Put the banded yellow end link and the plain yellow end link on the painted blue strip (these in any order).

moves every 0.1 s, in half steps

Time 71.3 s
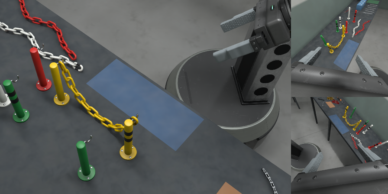C554 R496630524501568426416460463110e509602632 L542632380422563507528524593110e654564377

L500500500500500500494
L495514501501498503500
L486536504503496506483
L468560511503492511500
L447576520505488512489
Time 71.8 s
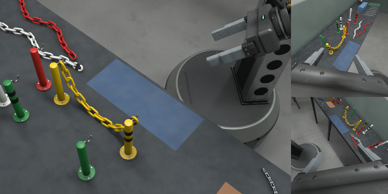C554 R496630524501568426416460463110e509602632 L538640381419558505523524594086e652570373

L427578529505484512500
L417574535504480509489
L409564540503478506500
L407556540502476504489
L402548540501474498500
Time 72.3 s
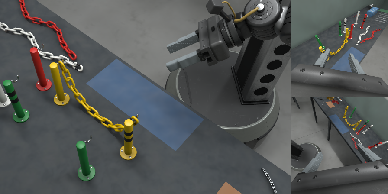C554 R496630524501568426416460463110e509602632 L519655388416553494507522597060e624589358

L401544542500470496490
L410536538501472494500
L428528532501476494500
L443518527500480493500
L451516524501482491496
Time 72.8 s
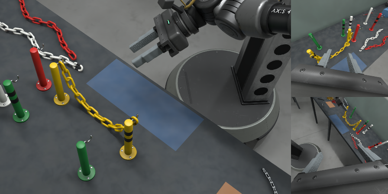C554 R496630524501568426416460463110e509602632 L499664396421558477488522597050e586596356

L456518523501484491500
L461514514500484493500
L467512509500486493500
L467508504498486492500
L470512503498486492500
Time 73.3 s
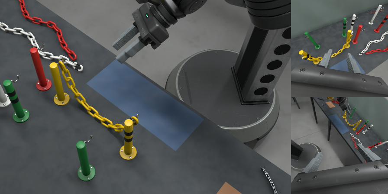C554 R496630524501568426416460463110e509602632 L488667401428562468477523595046e553587366

L465512505499484490500
L452518511499476486500
L433520519499468481500
L425522525498464476500
L427522525499462474500e414492612
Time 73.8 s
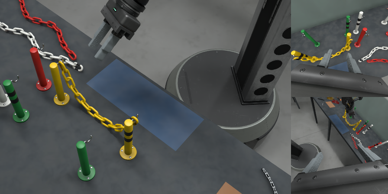C554 R496630524501568426416460463110e509602632 L473671405446570454461527588046e525583389

L433520523499464474500e427494608
L438516519500466477500e436492609
L446514517500468477500e453500595
L451510513501472479500e462512584
L463510508500478484500e472520567
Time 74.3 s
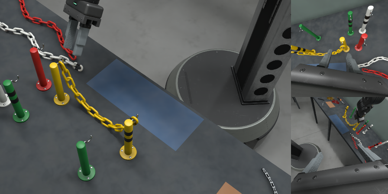C554 R496630524501568426416460463110e509602632 L459675408474578443444537575046e511583413

L471506506502484489500
L486502504501492494500
hold
hold
hold
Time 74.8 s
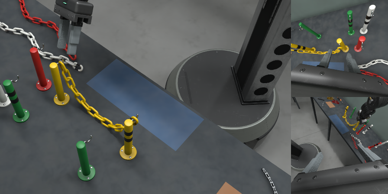C554 R496630524501568426416460463110e509602632 L456675409481579442442538572046e508585420

hold
L497516489
L493530480
L493540473
L492538474499502502500
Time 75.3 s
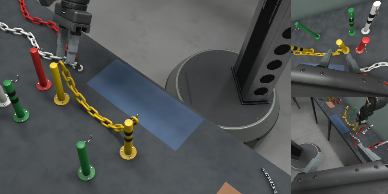C554 R496630524501568426416460463110e509602632 L455681405481579442442538572046e508589419

L493532480
L495522485
L496512491
L499508495
L499504497
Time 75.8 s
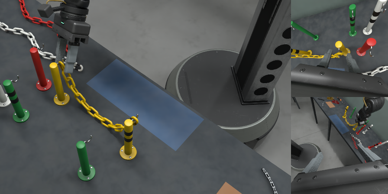C554 R496630524501568426416460463110e509602632 L454685402480579442442538572046e508593418

hold
hold
L500500500500500500470
hold
hold
hold
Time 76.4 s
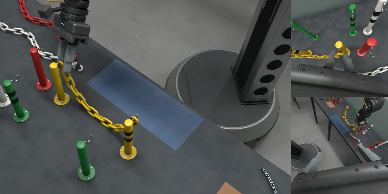C554 R496630524501568426416460463110e509602632 L454685402480579442442538572026e509593418

hold
hold
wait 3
L502494504504500489500
L503490506508500479500
L502484508512500475500
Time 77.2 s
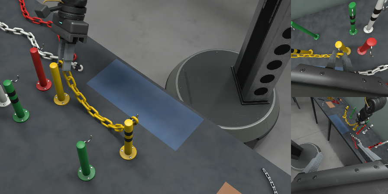C554 R496630524501568426416460463110e509602632 L454685402483581443444540573020e508592420

L502484508517500475500
L504482509521500480500
L507486511521498484500
L516490512517498491500
L527498518509498501500
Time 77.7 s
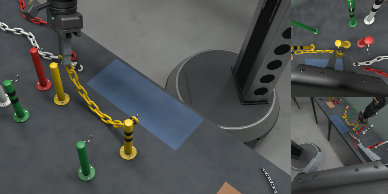C554 R496630524501568426416460463110e509602632 L456681405498590457450537579020e508590420

L536512521510496515500
L546528525513494526500
L557544522517492533500
L567558521518492536500
L569568517518494536500e553538413
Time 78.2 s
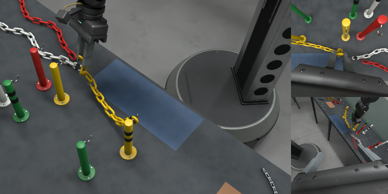C554 R496630524501568426416460463110e509602632 L468689411480592466441517579020e517591400

L567572516516496535500e552546428
L562570513505498535500e535554460
L555562509490502533500e516562489
L544554507481504528500e504570509
L534544506481504521500e505574515
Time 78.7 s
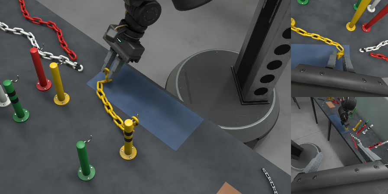C554 R496630524501568426416460463110e509602632 L482705414456583466439500579020e524604392

L523532504488502512500
L521532503497502501522
L505518499
L502504501
L502498504
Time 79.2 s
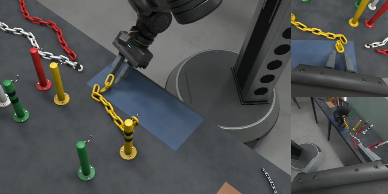C554 R496630524501568426416460463110e509602632 L485710414451579462440501580030e525612393

hold
hold
hold
hold
hold
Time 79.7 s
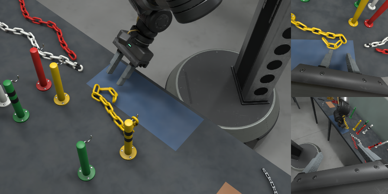C554 R496630524501568426416460463110e509602632 L486710415451579462440501580042e525611393

L500500500
hold
hold
hold
L506476497501498503500
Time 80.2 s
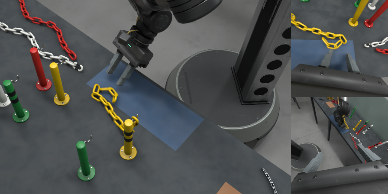C554 R496630524501568426416460463110e509602632 L486710415451579462440501580042e525612393

L512450491502494504500
L520424474503492506500
L527416453505492508503
L533418431507492509500e558436421
L538424416507490509504e581440410
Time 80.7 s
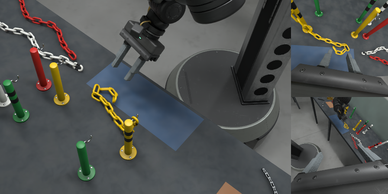C554 R496630524501567426416460463110e510602632 L492691405449577463435494576046e532601382

L539436409507490509500
L539446407507490509500
L539452402507490509500
L540458401507490509500
L538466404507492509500
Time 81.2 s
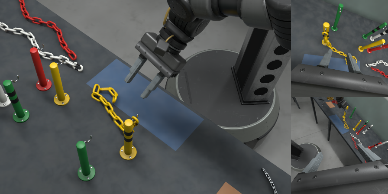C554 R496630524501567426416460463110e509602632 L502679381447576462429485569046e564593361

L536476412507494509500
L529486431505494508500
L522492450
L511496474
hold
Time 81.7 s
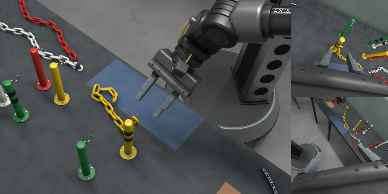C554 R496630524501568426416460463110e509602632 L507676368445575463428480566046e589593355

L498500499502500501500
hold
hold
hold
L489516496503500511500
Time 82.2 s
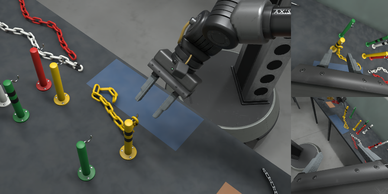C554 R496630524501568426416460463110e509602632 L507676368445575463428479566046e590593355

L477530491505500524500
L473536482506500529500
L474530480505500526500
L477524484503502518500
L480518491501502510500
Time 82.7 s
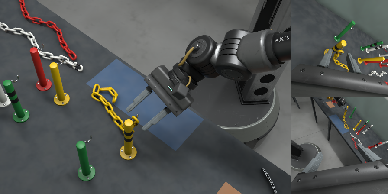C554 R496630524501568426416460463110e509602632 L501684364431564466433464565046e590597355

L486510496
L492508498
hold
hold
hold
L500500500500500500470
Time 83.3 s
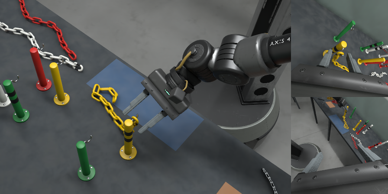C554 R496630524501568426416460463110e509602632 L499685364431564466434463565046e588598355

hold
hold
hold
hold
hold
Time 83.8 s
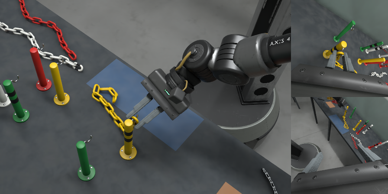C554 R496630524501568426416460463110e509602632 L499685364431564466434463565020e588598355

hold
L500500500500500500495
hold
hold
hold
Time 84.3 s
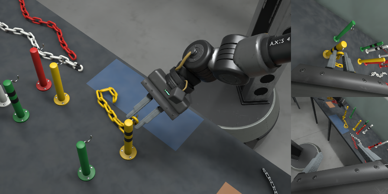C554 R496630524501568426416460463110e509602632 L499685364431564466434463565020e588598355

hold
hold
hold
hold
L501494503512500500500
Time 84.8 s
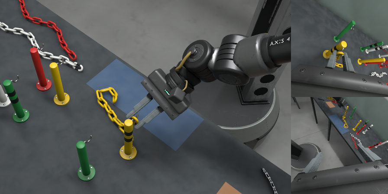C554 R496630524501568426416460463110e509602632 L499685364431564466434463565020e588598355

L502490504526500499500
L506486506532500493500
L509484505530500485500
L509484508525500477500
L511486509518500473500
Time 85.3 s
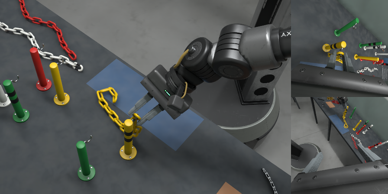C554 R496630524501568426416460463110e509602632 L501682365436574481431455556020e594594355

L513492517506502474500
L517498526492504479500
L522512534480510483500
L526526539471516486500
L530546543469518486500
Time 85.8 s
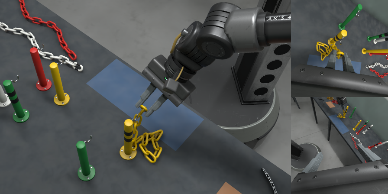C554 R496630524501568426416460463110e509602632 L506684372449583477428474565020e588594355

L532560549467518485500
L530570548467516485500
L526572546469514486500
L524570542480510491500e424540530
L522564538491504495500
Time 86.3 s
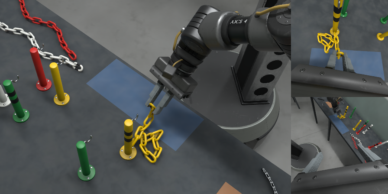C554 R496630524501568426416460463110e509602632 L513701383455581463435498576020e569602360

L519554530
L516542524
L511530516
L506520513500502500522
L505510508
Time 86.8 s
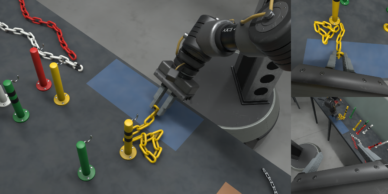C554 R496630524501568426416460463110e509602632 L515710388455581463435498576020e564609363

L502502504
hold
hold
hold
L499500502
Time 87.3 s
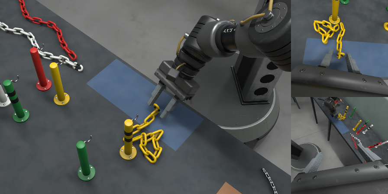C554 R496630524501568426416460463110e509602632 L516710389455581463435498576042e564609363

hold
hold
hold
L502472501
L505440503500500500504
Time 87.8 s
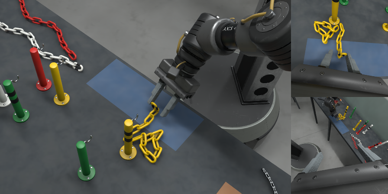C554 R496630524501568426416460463110e509602632 L516707389455581464435498576042e564608363

L511408509e497456494
L517396515e473452503
L515404514e459454511
L510428506
L505462499
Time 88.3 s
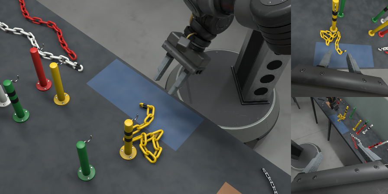C554 R496630525501568426416460463110e509602632 L519687392454581464436497577046e561598363

L502486497
hold
hold
hold
L502512485500504500500
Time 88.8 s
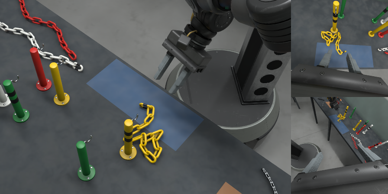C554 R496630524501568426416460463110e509602632 L519685391455581463435498576046e559597363

L501524466499510502500
L502532450496514502500
L499534446497518505500
L497534450496518507500e606510481
L491538448496520507500e579510488
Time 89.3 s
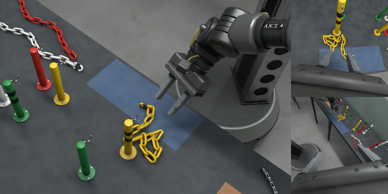C554 R496630524501568426416460463110e509602632 L519694380449579467445499583046e585600356

L487546448494520506500e545512494
L481544454496520507500
L483538467496516507500
L487522483
L494510494499504502500
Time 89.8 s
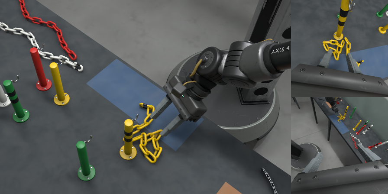C554 R496630524501568426416460463110e509602632 L516703372443577471455500589046e589603356

hold
hold
hold
L490512494
L479526488
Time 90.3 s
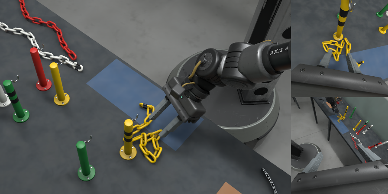C554 R496630524501568426416460463110e509602632 L515704372442577471456500590046e589604356

L471534486
L473532487
L477526489
L483520493
L491516495
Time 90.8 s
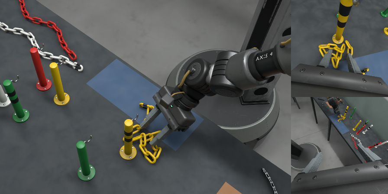C554 R497630525500567426416460463110e509602632 L510709369442576471455501589046e583608358

L491518495500500500497
L491518495503500499497
L493518496503502499497
L494518499504502500497
hold
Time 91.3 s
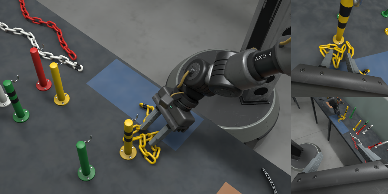C554 R497630525500567426416460463110e509602632 L509710368443576469455502589041e582608358

L494518499504502500497
hold
L495518501504502500497
hold
L494518503505502499497
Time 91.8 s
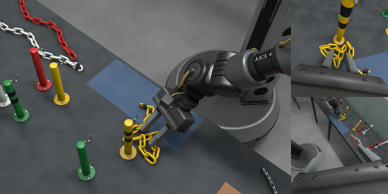C554 R497630525500567426416460463110e509602632 L509710368443576469455502589033e582609358

hold
L492518505507502500497
hold
L492518505506502501497
hold
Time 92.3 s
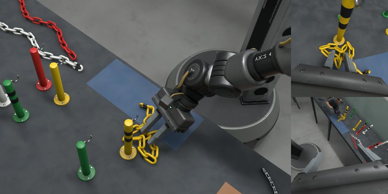C554 R497630525500567426416460463110e509602632 L509710368443576469454502589029e582608358

L494518506505502499497
hold
L494518506505502499497
hold
L496518507506504501497
